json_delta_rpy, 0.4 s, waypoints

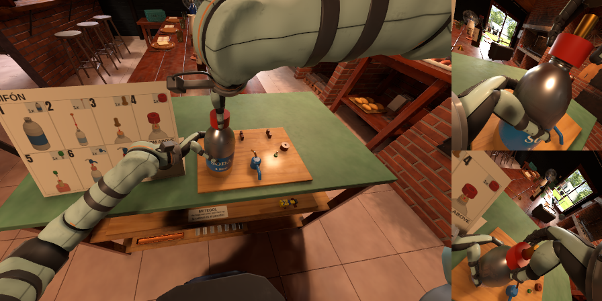R 508 -50 238, 0 -1 -100, 100 -10 0, 56, tips 12 5 104, 21 73 105, 5 74 105. L 510 -43 120, -20 -93 -31, -98 21 0, 81, tips 13 11 103, 17 -87 104, 4 -87 106. Base. Camera 205 -13 465, 64 -12 -76, -14 -99 4

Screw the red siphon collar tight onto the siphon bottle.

{"right": {"position": {"x": 0.4, "y": -1.1, "z": -0.8}, "rotation": {"roll": 0.4, "pitch": 0.3, "yaw": 48.6}, "thumb": {"thumb_x": 0.1, "thumb_y": -0.7, "thumb_z": 0.0}, "index": {"index_x": 0.0, "index_y": 0.3, "index_z": 0.0}, "middle": {"middle_x": 0.0, "middle_y": 0.4, "middle_z": 0.0}}, "left": {"position": {"x": 0.0, "y": -0.5, "z": 0.0}, "rotation": {"roll": 0.0, "pitch": 0.1, "yaw": 0.0}, "grip": 0.87, "thumb": {"thumb_x": -0.4, "thumb_y": -12.1, "thumb_z": 2.0}, "index": {"index_x": -0.3, "index_y": 18.6, "index_z": 2.9}, "middle": {"middle_x": 0.3, "middle_y": 12.1, "middle_z": 0.8}}}
